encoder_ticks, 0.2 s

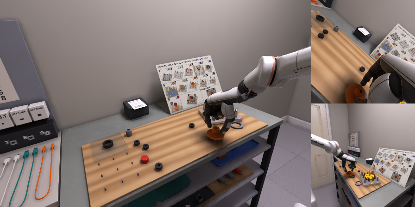R joints 26 -20 136 21 34 -53, 480 -125 868, 5 -1 -100, 100 -7 5, 22, tips 21 36 177, 22 97 178, 9 62 105, -14 57 94, -31 56 84. Torso joints 332. Base. Camera 187 414 1257, 71 -56 -42, -65 -76 -8
2348,1825,3594,2290,2433,1447,22,21,36,177,22,97,178,9,62,105,-14,57,94,-31,56,84,332,0,0,2048

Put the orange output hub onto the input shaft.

2348,1828,3599,2300,2423,1442,22,21,35,177,21,97,179,9,62,106,-14,57,93,-30,56,84,332,0,0,2048
